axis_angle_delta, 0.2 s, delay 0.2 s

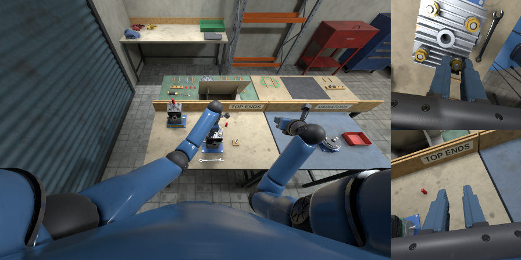R 521 -437 378, 78 -12 -62, -16 -99 0, 24. L 550 -99 211, -1 0 -100, -99 -15 1, 19. Base. Head 0 56. Camera 101 0 907, 56 0 -83, 0 -100 0

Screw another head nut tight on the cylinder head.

left position: 0.0 0.0 0.0; rotation: 0.01 0.01 1.00 2.5; gripper: 0.9
base: 0.0 0.0 0.0
head: -0.1 0.0
